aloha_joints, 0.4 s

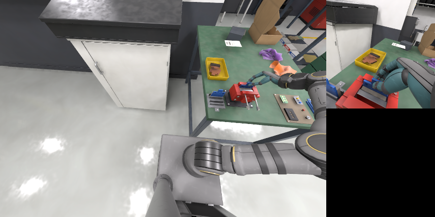R joints -84 -50 -111 80 3 63 -32, 447 -261 121, 5 56 -83, 100 -2 4, 1, tips 13 32 104, 20 46 105, 6 46 105. Torso joints 429. Base. Camera 4 164 563, 48 5 -87, 10 -100 0
[-1.461, -0.869, -1.930, 1.397, 0.058, 1.092, -0.551, 0.01, 0.013, 0.032, 0.104, 0.020, 0.046, 0.105, 0.006, 0.046, 0.105, 0.429, 0.000, 0.000, 0.000]

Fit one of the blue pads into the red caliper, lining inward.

[-1.399, -0.788, -1.861, 1.470, 0.098, 1.101, -0.508, 0.15, 0.012, 0.026, 0.104, 0.020, 0.052, 0.105, 0.006, 0.053, 0.105, 0.429, 0.000, 0.000, 0.000]
